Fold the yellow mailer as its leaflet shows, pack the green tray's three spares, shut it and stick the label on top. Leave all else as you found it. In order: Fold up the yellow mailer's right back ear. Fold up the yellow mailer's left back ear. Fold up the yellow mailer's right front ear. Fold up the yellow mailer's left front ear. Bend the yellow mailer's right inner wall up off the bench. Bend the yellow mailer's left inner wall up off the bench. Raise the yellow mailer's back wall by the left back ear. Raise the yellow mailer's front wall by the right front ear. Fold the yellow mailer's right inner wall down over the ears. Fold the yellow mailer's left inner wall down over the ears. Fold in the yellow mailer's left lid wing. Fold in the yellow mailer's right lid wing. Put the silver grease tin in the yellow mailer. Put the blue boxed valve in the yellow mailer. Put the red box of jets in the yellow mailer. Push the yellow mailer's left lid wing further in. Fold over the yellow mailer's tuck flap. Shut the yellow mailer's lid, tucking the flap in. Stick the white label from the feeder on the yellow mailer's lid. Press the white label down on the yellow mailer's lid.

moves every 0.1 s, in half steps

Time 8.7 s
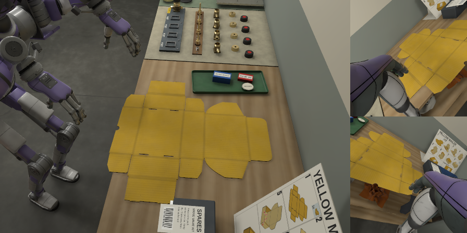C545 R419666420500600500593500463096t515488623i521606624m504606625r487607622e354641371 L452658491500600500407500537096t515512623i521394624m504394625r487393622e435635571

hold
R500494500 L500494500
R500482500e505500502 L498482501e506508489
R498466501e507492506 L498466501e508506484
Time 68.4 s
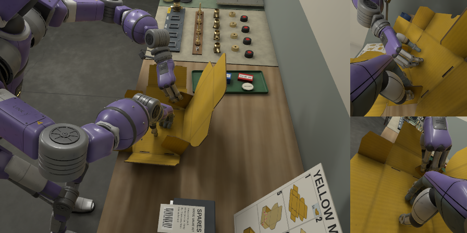C545 R488700433500600500542500591031t515524625i521571626m504568625r488569622e445628350 L500692462543589486507512599000t512462624i521450626m505447624r488446622e436648547

L472542503t508485495
Ri500497500 L484530501
Rt500493502m500501501
Rt500488503
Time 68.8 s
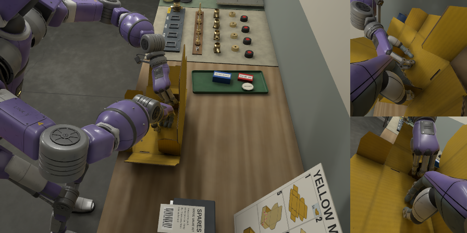C545 R489700434501600503542497591015t515537622i521567625m504567625r488569622e445628350 L497696462543589486507512599000t513462624i521450626m505447624r488446622e433649549

Ri501499501m500502501 Lt509485495r500504498
R495536488t500486502i501502501m500504501r500502500 Lt509482493i499510496m500503499
R493528488t500484502i501503501m500506501 L496514500t510472487i499515493m500506497r500505497
R493514488t500482502i500504501 L496518500t510469485i499517492
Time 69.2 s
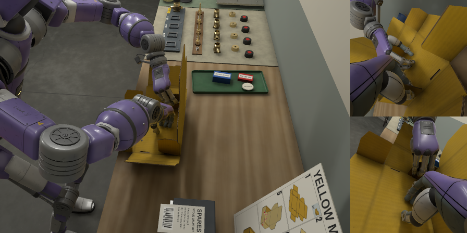C545 R489700434501600501542498591027t515528623i521569625m504570625r488571622e445628350 L497696462543589486507512599000t513461624i518450625m504448624r487446621e433649549

R494484490t500484502i500503501m500505501 L496522502t511469485i499518492m500507497
R496450494t500489502i500502501 L498524500m500506497
R498416496t500501500i499500500m500499500 Lt506470486i500519491m500507497r501503499
R490404492498496498500t500506500i500499500e485446479
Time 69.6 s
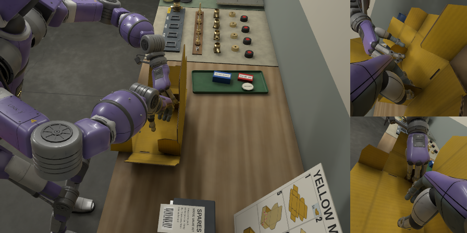C545 R487687432500600499542501591041t515516625i521572626m504573626r488571622e444623348 L497697462543589485507513599000t512461624i522450625m504448624r487446621e433650549

R469416473502490494500t500508499i500499499m500498499e464456456
R446436451505482488500e439476433
R429454437507476484500m500499500e418488420
R423464432507474482500
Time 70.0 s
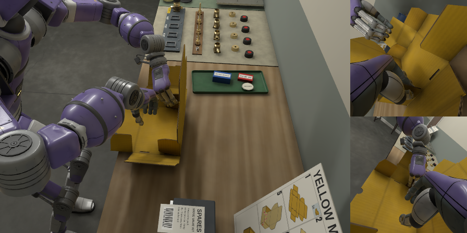C545 R476674422510599503529494596034t515523624i521571625m504571625r488571622e432616335 L497697462543589485507513599000t512461624i521450625m503448624r487446621e433649549

R423476434507476484500
R429488441507478486500
R450516464504486490500
R467546482500492496500
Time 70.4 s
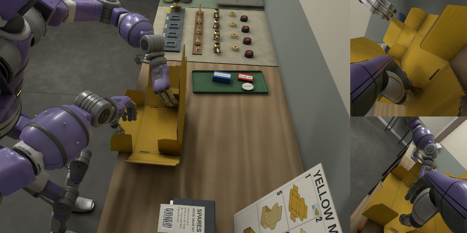C545 R462674412519598509515488598033t515523624i521571625m504571625r488571622e413619323 L497697462543589485507513599000t512461624i521450625m503448624r487446621e433649549

R486560497
R502558502
R508552504
R510546504
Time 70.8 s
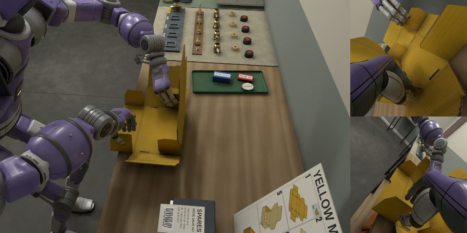C545 R462686412519598509514489598033t515523624i521571625m504571626r488571622e413624323 L497697462543589485507513599000t512461624i521450625m503448624r487446621e433649549

R506526502
R504510500
hold
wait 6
R504502498t500504500i500496500m500495500r500494500
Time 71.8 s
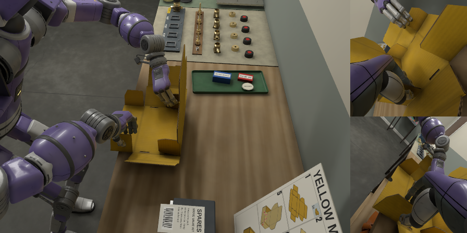C545 R463688413519598509514489598033t515523624i521571625m504571626r488571622e415625324 L497697462543589485507513599000t512461624i521450625m503448624r487446621e433649549

Re502494500
R502502500i500496500m500494500r500494500
Rt500503500i500496500m500494500r500494500
Rt500503500i500496500m500494500r500494500
